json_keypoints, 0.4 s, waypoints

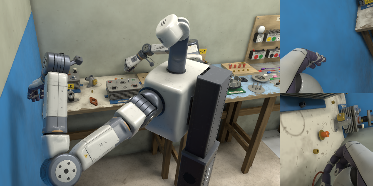R 648 -469 51, 50 -18 -85, 34 94 0, 0, tips 18 39 106, 19 51 107, 6 44 68, -10 42 60, -21 40 55. L 366 389 339, 0 0 -100, -100 4 0, 96, tips 15 12 123, 21 -106 124, 4 -106 125, -13 -107 122, -28 -104 102. Base. Camera -361 863 879, 48 -71 -52, -82 -58 3
{"right": {"points": [588.4, -448.0, 152.7, 644.6, -478.9, 50.7, 651.4, -460.0, 50.7], "thumb": [17.8, 38.8, 105.7], "index": [19.2, 51.4, 107.1], "middle": [6.4, 43.9, 67.7], "ring": [-9.9, 41.6, 60.2], "little": [-21.3, 40.3, 54.6]}, "left": {"points": [365.9, 389.3, 459.3, 308.2, 391.3, 339.2, 424.1, 386.4, 339.4], "thumb": [15.0, 12.0, 123.1], "index": [21.1, -105.7, 124.2], "middle": [4.0, -106.2, 125.3], "ring": [-12.6, -106.9, 121.5], "little": [-28.2, -104.4, 102.2]}, "base": [0.0, 0.0, 0.000]}

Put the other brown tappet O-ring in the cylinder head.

{"right": {"points": [548.7, -313.4, 198.9, 603.8, -343.4, 96.1, 610.6, -324.6, 96.2], "thumb": [17.9, 40.8, 104.6], "index": [19.3, 49.4, 106.0], "middle": [6.3, 43.6, 67.2], "ring": [-10.0, 41.7, 60.1], "little": [-21.0, 40.8, 54.2]}, "left": {"points": [365.9, 389.4, 459.2, 308.2, 391.4, 339.1, 424.1, 386.5, 339.3]}, "base": [-0.1, -0.1, 0.000]}
